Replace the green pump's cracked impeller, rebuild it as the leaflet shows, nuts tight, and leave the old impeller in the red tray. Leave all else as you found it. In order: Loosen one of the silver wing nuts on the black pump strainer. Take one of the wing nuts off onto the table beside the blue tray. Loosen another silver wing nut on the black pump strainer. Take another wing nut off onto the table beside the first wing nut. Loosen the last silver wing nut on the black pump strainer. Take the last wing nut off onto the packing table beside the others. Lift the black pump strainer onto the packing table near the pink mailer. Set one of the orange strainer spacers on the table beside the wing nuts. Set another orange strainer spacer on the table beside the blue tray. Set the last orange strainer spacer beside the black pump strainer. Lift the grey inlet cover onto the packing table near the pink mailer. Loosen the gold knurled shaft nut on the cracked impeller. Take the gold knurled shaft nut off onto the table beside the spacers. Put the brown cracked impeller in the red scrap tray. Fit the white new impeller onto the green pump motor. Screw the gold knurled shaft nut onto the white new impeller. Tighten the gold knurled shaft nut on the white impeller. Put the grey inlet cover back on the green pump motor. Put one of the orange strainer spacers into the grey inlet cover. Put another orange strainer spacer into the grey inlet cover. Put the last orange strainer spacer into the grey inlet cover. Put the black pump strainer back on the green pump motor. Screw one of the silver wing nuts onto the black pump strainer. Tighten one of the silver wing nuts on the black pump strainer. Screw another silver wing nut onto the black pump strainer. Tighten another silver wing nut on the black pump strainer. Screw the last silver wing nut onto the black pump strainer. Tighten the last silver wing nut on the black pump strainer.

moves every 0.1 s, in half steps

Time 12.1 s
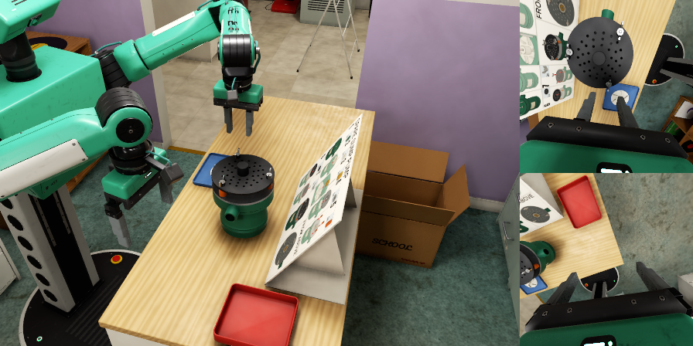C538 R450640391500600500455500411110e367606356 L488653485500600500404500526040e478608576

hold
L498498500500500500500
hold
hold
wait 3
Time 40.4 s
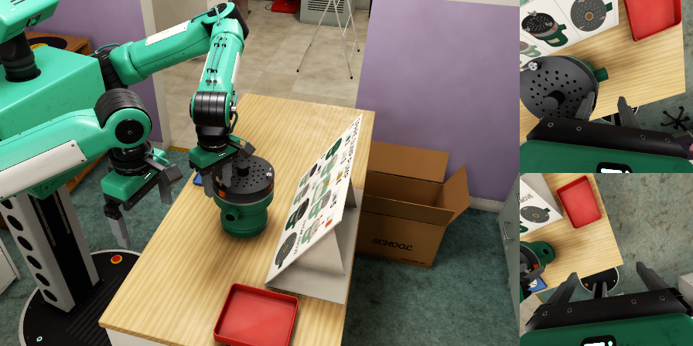C538 R450640391500600500455500411110e367606356 L478667448500600500428500430044e478604540

L510498542e504500534
L488498544
L472498540
L464498530
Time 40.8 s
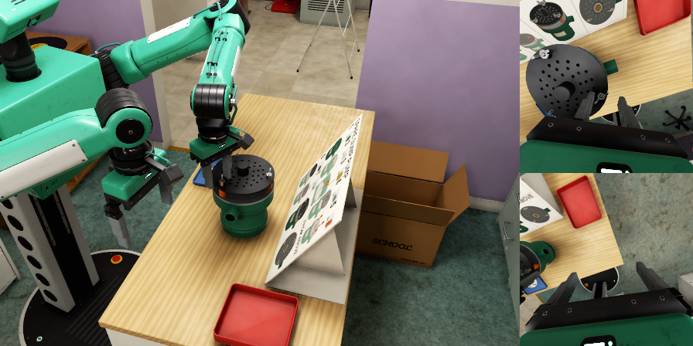C538 R450640391500600500455500411110e367606356 L476667455501600499428500430045e478603547

L458498510
L460498488
L470498470
L486498460
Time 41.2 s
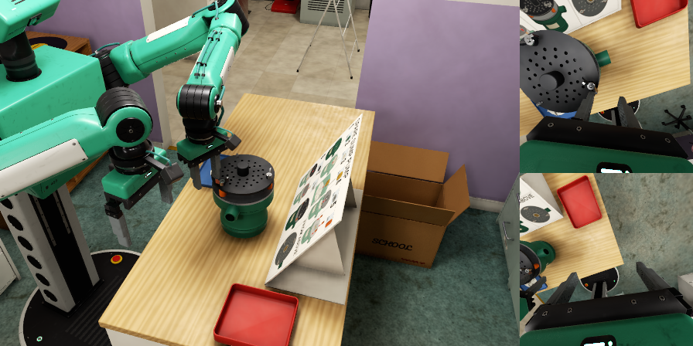C538 R450640391500600500455500410110e367606356 L470667453501600500428500430045e478602545

L504498462
L522498470e498504468
L534498480
L542498490
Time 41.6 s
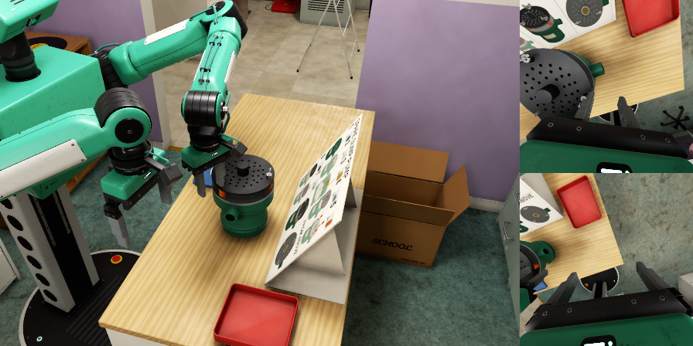C538 R450640391500600500455500411110e367606356 L474667446500600500428500430045e477603539

L538498512
L530498532
L510498542
L488498544
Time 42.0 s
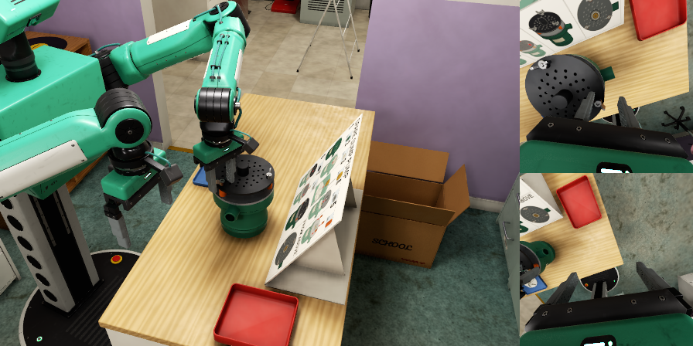C538 R450640391500600500455500411110e367606356 L479667452500600499428500430044e478605544

L472498538
L464498532e498492522
L460496512e496490502
L460498490e494490480
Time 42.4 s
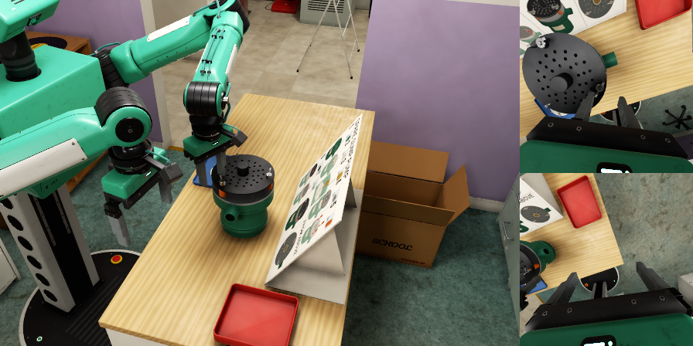C538 R450640391500600500455500411110e367606356 L472667456501600499428500430045e478603549

L470498470
L486498460
L504498462
L520498468
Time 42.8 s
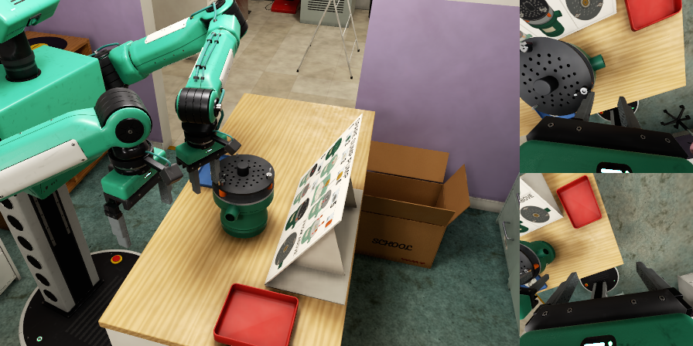C538 R450640391500600500455500410110e367606356 L470667449500600500428500430045e477602541

L534498478
L540496488
L526486496
L510476502
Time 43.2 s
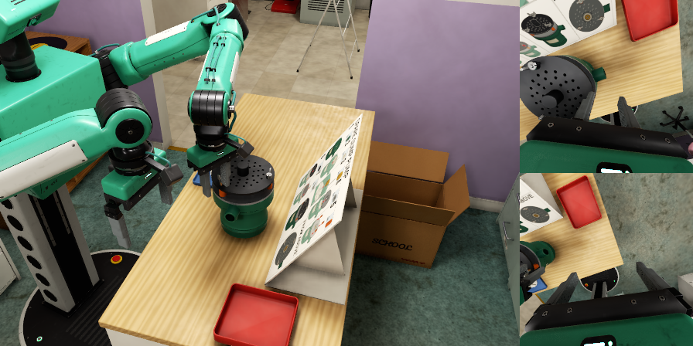C538 R450640391500600500455500411110e367606356 L477665446500600500428500430045e477604539

L500478502
L500488510500508500500
L506496540500550500500e508508534
L514500570500586500500e516520564
